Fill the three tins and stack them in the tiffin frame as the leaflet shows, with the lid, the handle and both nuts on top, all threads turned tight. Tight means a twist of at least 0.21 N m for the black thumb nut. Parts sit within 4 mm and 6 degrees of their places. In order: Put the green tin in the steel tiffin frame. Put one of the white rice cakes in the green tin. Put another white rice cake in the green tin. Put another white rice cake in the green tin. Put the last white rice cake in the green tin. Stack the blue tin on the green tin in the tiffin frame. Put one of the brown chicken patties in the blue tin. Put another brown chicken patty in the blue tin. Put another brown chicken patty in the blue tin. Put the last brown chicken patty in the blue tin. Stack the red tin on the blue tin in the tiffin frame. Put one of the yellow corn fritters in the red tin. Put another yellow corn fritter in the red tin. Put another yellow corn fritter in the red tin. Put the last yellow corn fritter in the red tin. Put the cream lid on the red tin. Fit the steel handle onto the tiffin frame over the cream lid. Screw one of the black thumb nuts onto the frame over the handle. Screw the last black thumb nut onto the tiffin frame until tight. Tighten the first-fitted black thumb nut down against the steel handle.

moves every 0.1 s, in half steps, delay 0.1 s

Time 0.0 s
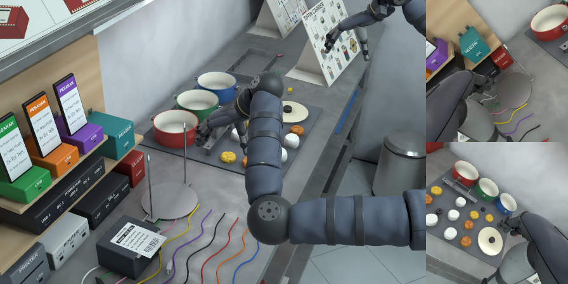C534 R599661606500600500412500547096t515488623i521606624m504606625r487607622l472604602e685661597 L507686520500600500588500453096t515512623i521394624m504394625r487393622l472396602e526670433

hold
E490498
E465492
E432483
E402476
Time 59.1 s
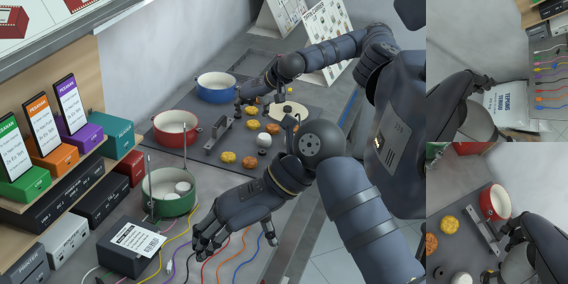C534 R533707593505594533401500516040t515509624i515584625m506543574r490540566l479539560e631652606 L507651401500600500600500507096t515512623i521394624m504394625r487393622l472396602e570645345

R545554548501474501500
R534542534501482501500e550492473
R523528523501488501500
R511514511
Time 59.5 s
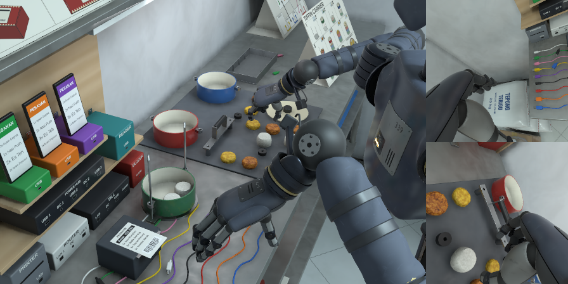C534 R542717603500594534400500499040t515509624i515584625m506543574r490540566l479539560e643650600 L506651401500600500600500507096t515512623i521394624m504394625r487393622l472396602e570645345

hold
R500500500
hold
R500502500
R500510500
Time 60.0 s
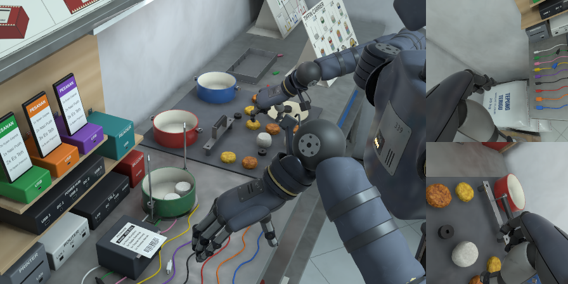C534 R543719604499594535400500498040t515509624i515584625m506543574r490540566l479539560e643649600 L506651401500600500600500507096t515512623i521394624m504394625r487393622l472396602e570645345

R499522499499498499500
R499542499
R501558499t500503500i501498500
R501562499t500504500i501496500m500500499r500500499l500500499e493538496
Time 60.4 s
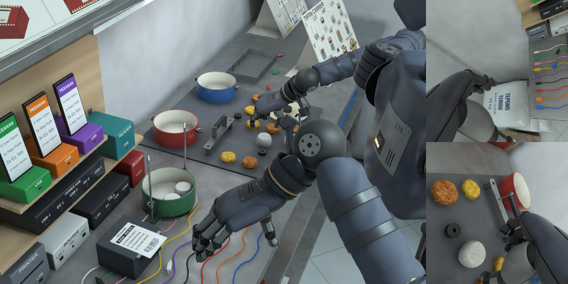C534 R543727603499594534400500497040t515509624i515584625m506543574r490540566l479539560e641652600 L506651401500600500600500507096t515512623i521394624m504394625r487393622l472396602e570645345

R501556499t500503500i500498500m500500501r499500500l501500500e494538494
R501542499t500503500i500496500m500500499l500500499
R500526500t499500500i499500500m500500501r500500501l500500501
R500512500i500501500
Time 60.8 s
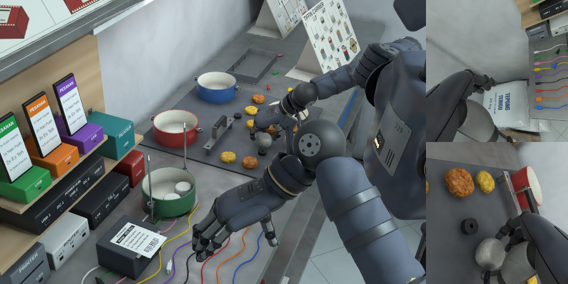C534 R543737603499594534400500497034t515513624i515580625m506543574r490540566l478539559e640659599 L506651401500600500600500507096t515512623i521394624m504394625r487393622l472396602e570645345

Rt500499500
hold
Rt501504500i500495500
Rt500505500
Rt500505500i500495500
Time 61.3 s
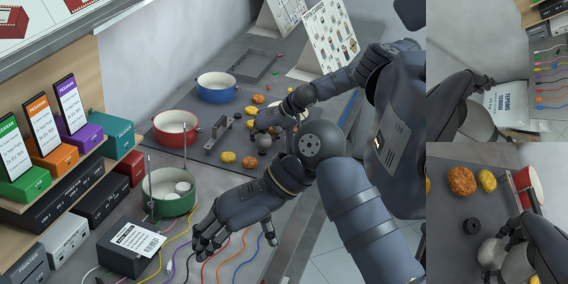C534 R543737603499594534400500497031t515515624i515578625m506543575r490540566l478539560e640659599 L506651401500600500600500507096t515512623i521394624m504394625r487393622l472396602e570645345

Rt500504500i500495500
Rt500501500i500499500
Rt500503500i500497500m500500498r500500498l501500498
Rt500504500i500496500m500500497r500500497
Rm500500497r500500497l500500497
Rm500500497r500500498
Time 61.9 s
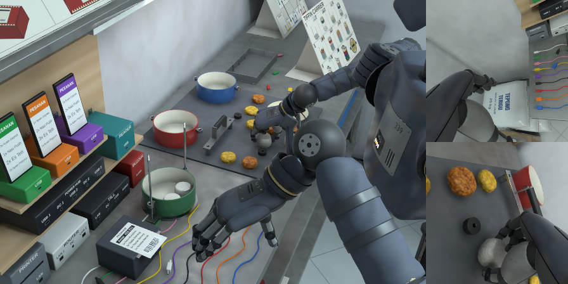C534 R543737603499594534400500497028t515516625i515576626m506544571r490540563l479539557e640659599 L506651400500600500600500507096t515512623i521394624m504394625r487393622l472396602e570645345

Rt500504499r500501498l500501498
hold
hold
R500494500
R500484500
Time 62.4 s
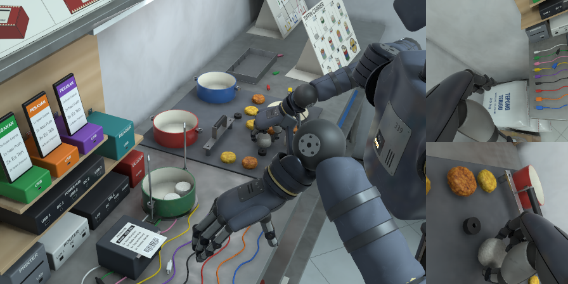C534 R543737603499594534400500497027t515517624i515576626m506544570r490541562l479540556e640659599 L506651401500600500600500507096t515512623i521394624m504394625r487393622l472396602e570645345

R500476500
R499470499i501495499m500500499
R499466499
R500466500
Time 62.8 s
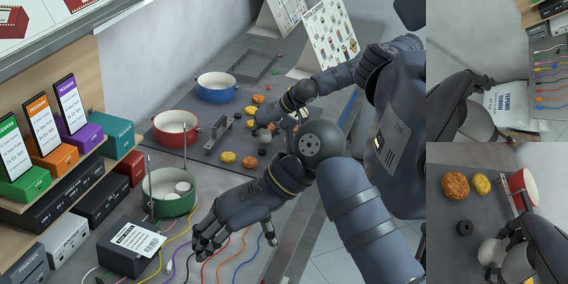C534 R543731603499594534400500497027t515517624i515575625m506544569r490541562l479540556e641655600 L506651401500600500600500507096t515512623i521394624m504394625r487393622l472396602e570645345

R500470500
R500478500
hold
R500496500
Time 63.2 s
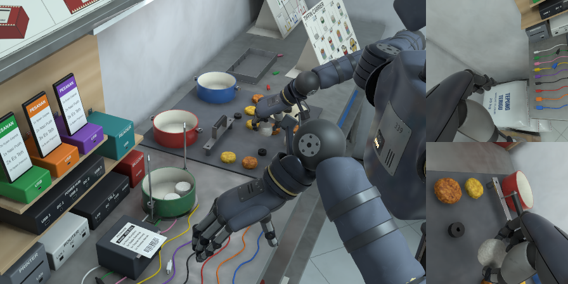C534 R543726603499594534400500497027t515517624i515574625m506544569r490541562l479540556e642651600 L506651401500600500600500507096t515512623i521394624m504394625r487393622l472396602e570645345

hold
hold
R497488500e500498500
R493472499e501492501
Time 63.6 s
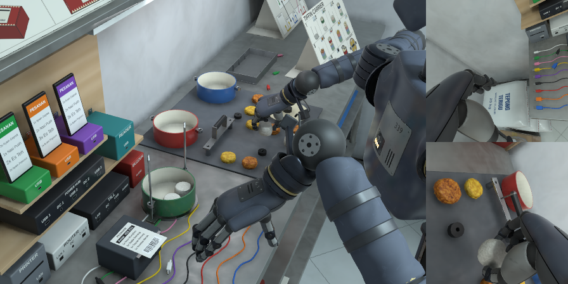C534 R543725603499594534400500497027t515517624i515574625m506544569r490541562l479540556e642651600 L506651401500600500600500507096t515512623i521394624m504394625r487393622l472396602e570645345

R473454499500498500500e482486513
R448442498e456486527
R424446497500496500500e429488537
R407454494500494500500e414490541
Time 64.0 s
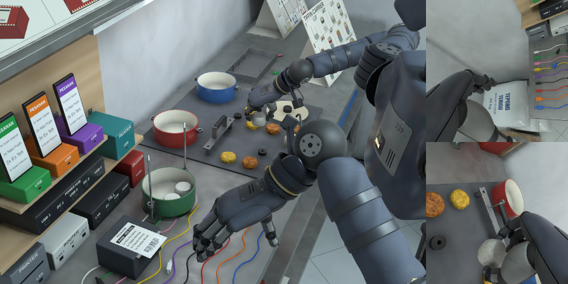C534 R532714603498594534400500495027t515517624i515574625m506544569r490541562l479540556e633648606 L507651400500600500600500507096t515512623i521394624m504394625r487393622l472396602e570645345

R401456491500494500500t501504500i500498500e402486538
R402456490500496500500e401486531
R402456487500494500500e402484524
R404456483500494500500
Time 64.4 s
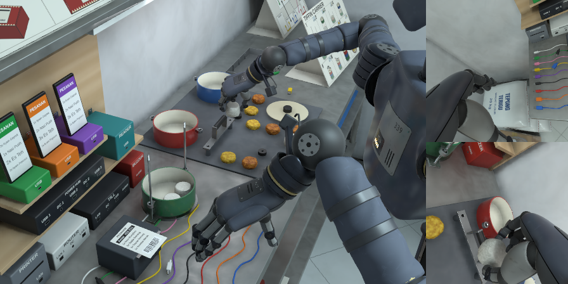C534 R511705601497594533400501490026t516518624i515575625m506544569r490541562l479540556e611645612 L506651401500600500600500507096t515512623i521394624m504394625r487393622l472396602e570645345

R405454479501494501500
R405456476501492501500
R407456469501492501500
R410456463500492500500
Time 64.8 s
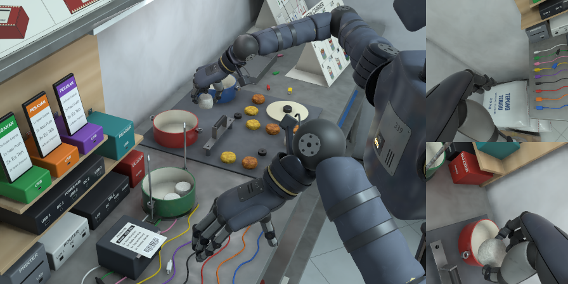C534 R490695595495594534401501485026t516518624i515575625m506544569r490541562l479540556e589639613 L506651401500600500600500507096t515512623i521394624m504394625r487393622l472396602e570645345

R414456456500490500500t499503500i500496500
R417456447501490501500e415466477
R425460436500490503500
R435460426499490501500
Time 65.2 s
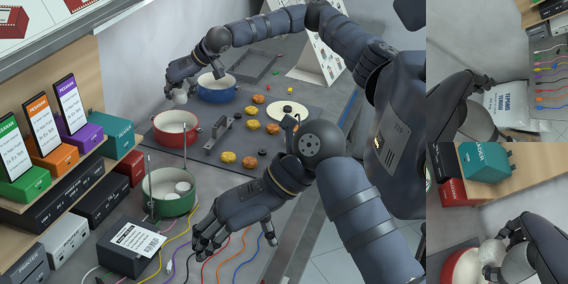C534 R471686584493594533403500478026t515518625i515574626m506544569r490541562l479540556e570632608 L506651401500600500600500507096t515512623i521394624m504394625r487393622l472396602e570645345

R451468414500488500500
R465472405501488501500
R483480398501488501500
R499486397500488500500e456478470
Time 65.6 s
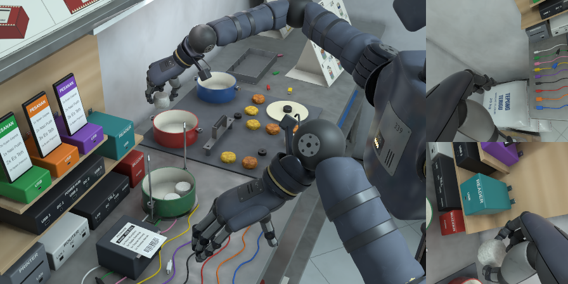C534 R463680563490594533405501469026t515518625i515574626m506544569r490541562l479540556e556628601 L506651401500600500600500507096t515512623i521394624m504394625r487393622l472396602e570645345

R510492405499490501500e466478474
R517496418499492501500
R517500438500494500500
R514500458
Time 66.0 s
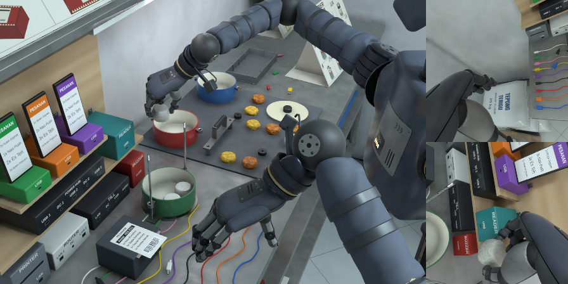C534 R466679545487594532407500463026t515518625i515574626m506544569r490541562l479540556e550625597 L506651400500600500600500507096t515512623i521394624m504394625r487393622l472396602e570645345

R509500480
R503500494
hold
hold
R500512500
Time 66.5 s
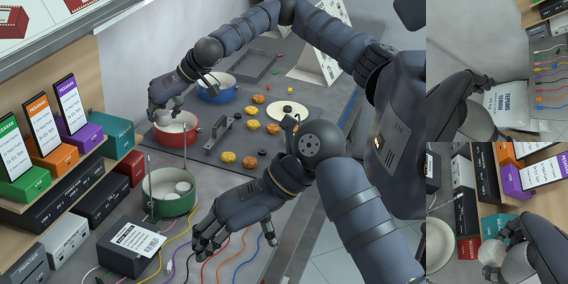C534 R466679543487594532407500463026t515518625i515574626m506544569r490541562l479540556e549624596 L506651401500600500600500507096t515512623i521394624m504394625r487393622l472396602e570645345

R500530500500498500500
R500558500
R500582500
R500598500e486532494
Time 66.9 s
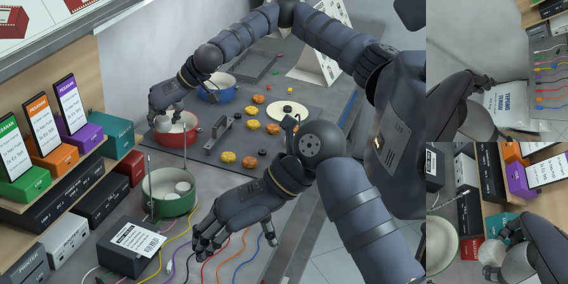C534 R466689543487594532407500462026t515518625i515574626m506544569r490541562l479540556e548629596 L506651400500600500600500507096t515512623i521394624m504394625r487393622l472396602e570645345

R500604500e484532490
R500606500
R500606500
R500602500
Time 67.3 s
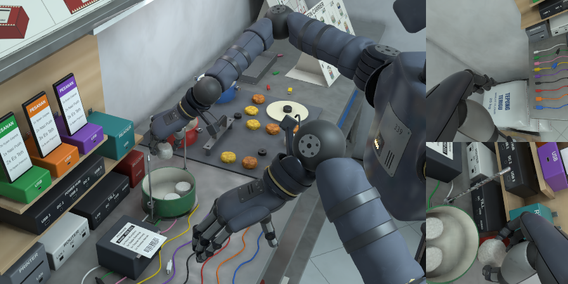C534 R466711542487594532407500462026t515518625i515574626m506544569r490541562l479540556e544638593 L506651400500600500600500507096t515512623i521394624m504394625r487393622l472396602e569646345

R501598499
R501576499499500501500e487536484
R500554500e490522487
R500536500
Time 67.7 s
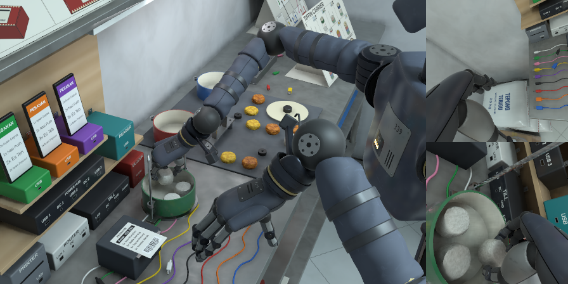C534 R466730542487594531407500462026t515518625i515574626m506544569r490541562l479540556e541646590 L506651401500600500600500507096t515512623i521394624m504394625r487393622l472396602e570645345

R503526500
R500512500t500501500i500499500
Rt500499500i500501500
Rt500498500i500502500
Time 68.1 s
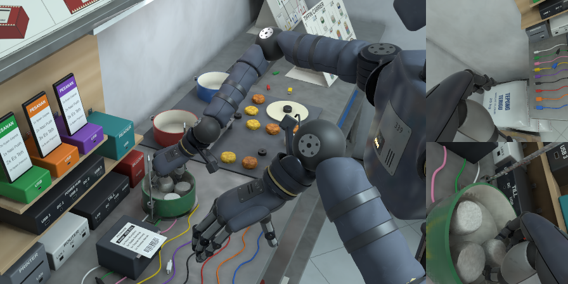C534 R466735542487594531407500462027t515517625i515574626m506544569r490541562l479540556e540648589 L506651401500600500600500507096t515512623i521394624m504394625r487393622l472396602e570645345

Rt500497500i500504500
Rt500495500i500505500
Rt500492500i500508500m500500502r500500502l500500502
Rt500495500m500500504
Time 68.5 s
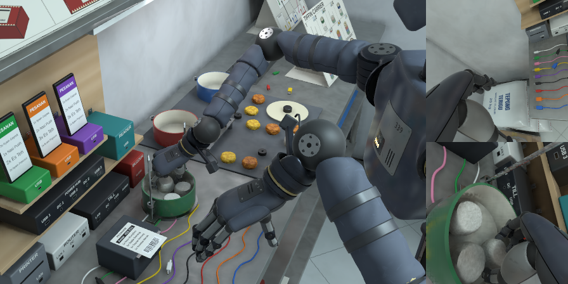C534 R466735542487594531407500462035t515512625i515581626m506543569r490541562l479540556e540648589 L506651400500600500600500507096t515512623i521394624m504394625r487393622l472396602e570645345

Rm500500504r500499503
Rm500500503r500500502l500500501
Rr500500502
Rr500500501l500499501
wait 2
R500490500l501500501
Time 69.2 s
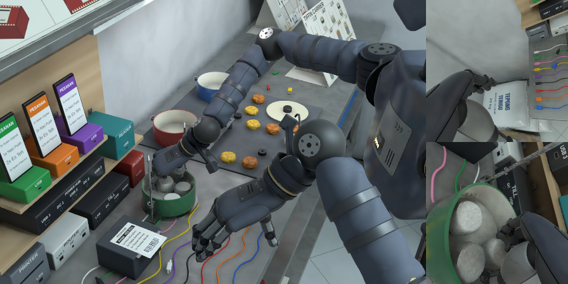C534 R466735542487594531407500462040t515509625i515584626m506543574r490541566l478539559e540648589 L506651401500600500600500507096t515512623i521394624m504394625r487393622l472396602e570645345

R500480500
R500470500
R500460500
R501440501
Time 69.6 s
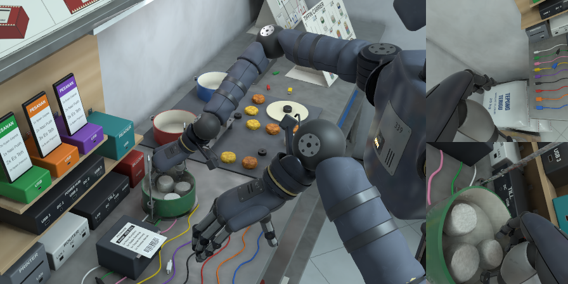C534 R466730542487594531407500462040t515509625i515584626m506543574r490540566l479539560e542645591 L506651401500600500600500507096t515512623i521394624m504394625r487393622l472396602e570645345

R500418500e513456516
R500404500e514450514 Le501500499
R501398499e517454514
R501396499e517456511
